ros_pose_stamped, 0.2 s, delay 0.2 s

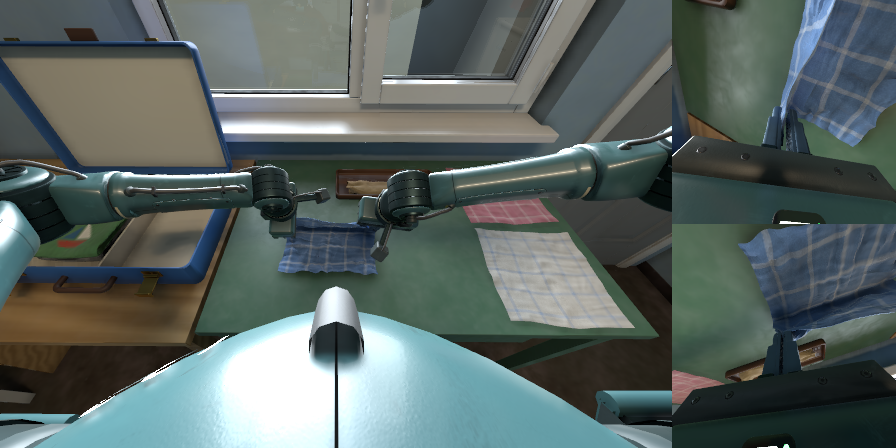R 469 -92 836, 46 9 -88, 6 99 13, 2. L 494 111 815, 43 1 -90, -90 -1 -43, 8. Base. Head 0 50. Camera 106 0 1268, 65 0 -76, 0 -100 0
right_pose: {position: {x: 0.4690, y: -0.0918, z: 0.8361}, orientation: {x: 0.047, y: 0.969, z: 0.057, w: 0.235}}
right_gripper: {position: 0.0018}
left_pose: {position: {x: 0.4936, y: 0.1109, z: 0.8146}, orientation: {x: -0.693, y: 0.686, z: -0.150, w: 0.159}}
left_gripper: {position: 0.0079}
base: {forward: 0.0000, left: 0.0000, turn_left: 0.000}
head: {pan: 0.001, tilt: 0.869}

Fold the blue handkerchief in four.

right_pose: {position: {x: 0.4316, y: -0.0900, z: 0.8152}, orientation: {x: 0.033, y: 0.948, z: 0.048, w: 0.312}}
right_gripper: {position: 0.0000}
left_pose: {position: {x: 0.4710, y: 0.1149, z: 0.7993}, orientation: {x: -0.680, y: 0.674, z: -0.195, w: 0.214}}
left_gripper: {position: 0.0051}
